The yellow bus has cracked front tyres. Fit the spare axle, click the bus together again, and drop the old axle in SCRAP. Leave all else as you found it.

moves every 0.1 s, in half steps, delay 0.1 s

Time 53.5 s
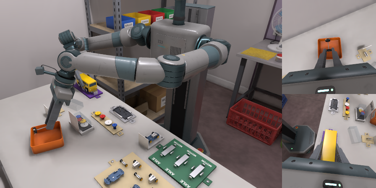C531 R427640502540581458427500432048e401620607 L412632406460589479454500589023e523580418

hold
hold
R503516501
R503504501
R503498501
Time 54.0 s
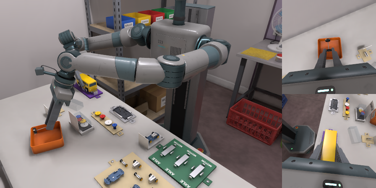C531 R427640502540581458427500432048e401621608 L412633406460589479454500589023e523581418

R504494500
R504494500
hold
hold
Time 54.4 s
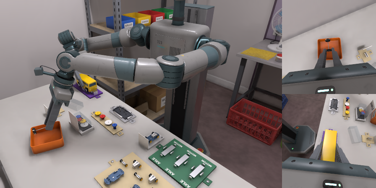C531 R427640502540582458427501432048e401621607 L411633406460589479454500589023e523580418

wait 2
R503496501 L505522502
R503498501500500500521 L506546504
L506558504
R503494501 L506550504
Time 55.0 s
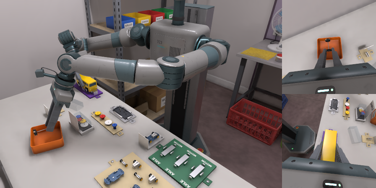C531 R427640502540582458427501431049e401621607 L412636406460589479454500589023e524582417

R496472506503500501500 L505530502
R490444512503500501518 L504514503500500500520
R485416519 L503502501
R481400525500500500528
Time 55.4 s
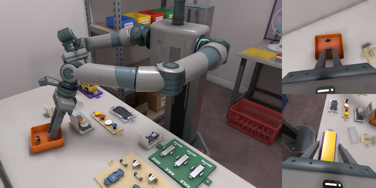C531 R427635503540582459427501431086e400619606 L412643406460589479454500589031e525586416

R477396529
R475402530500500500513
R479418526
R486440520
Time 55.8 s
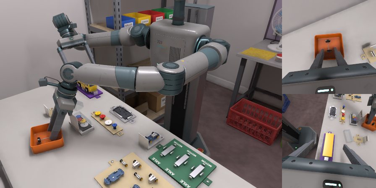C531 R422618508540582459427501432128e398612604 L412643406460589479453500589043e524586416

R495466512
R500484504
hold
hold
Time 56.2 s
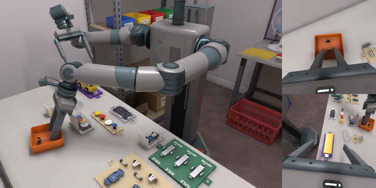C531 R420610510540582459427501432128e397608603 L412643406460589479453500589043e524586416

hold
L503462501
L505424502500500500528
L517390507
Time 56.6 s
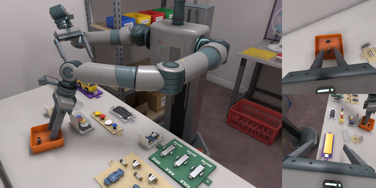C531 R420610510540582459427501432128e397608603 L412640406460589479453500589048e524586416

L529384513500500500527
L532398515
L529422513e515454499
L519456511e512470501
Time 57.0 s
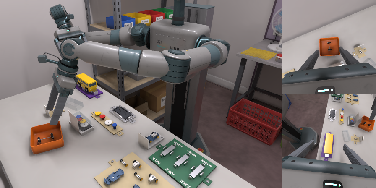C531 R420610510540582459427501432128e397608603 L416621408460589479453500589090e527575416

L511480504
hold
hold
hold
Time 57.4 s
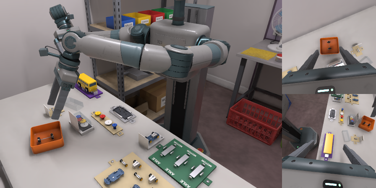C531 R420610510540582459427501432128e397609603 L418617409460589479453500588090e529570416

hold
hold
hold
R503498501
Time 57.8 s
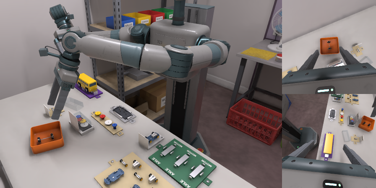C531 R420610510540582459427501432128e397609603 L418617409460589479453500588090e529570416

hold
hold
hold
hold
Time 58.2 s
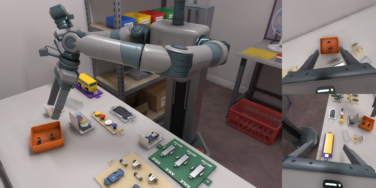C531 R420610510540582459427501432128e397609603 L418617409460589479453500588090e529570416

done
